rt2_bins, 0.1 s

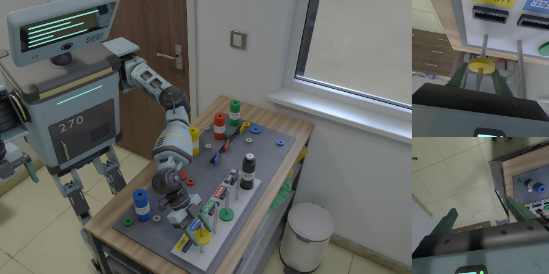R 375 -333 358, 9 1 -100, -17 99 0, 110. L 699 42 119, 63 10 -77, -16 99 0, 55. Base. Camera 1141 -373 1025, -55 54 -64, 70 72 0

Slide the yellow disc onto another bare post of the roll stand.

0 128 128 128 128 128 128 0 128 127 114 128 128 128 151 128 128 128
